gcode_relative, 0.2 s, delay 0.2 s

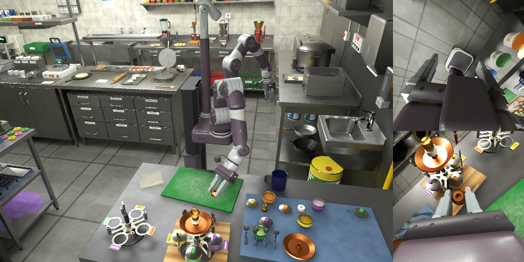R 95 -599 197, -45 -56 -69, -78 63 0, 32. L 318 387 234, 18 -11 -98, 32 -93 16, 94. Base. Camera 275 -1512 1041, -23 84 -50, 97 23 -5

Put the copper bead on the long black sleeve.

T1 G91 G1 X-45.4 Y-14.8 Z5.7 A-0.2 B-0.3 C-5.1 S0.0
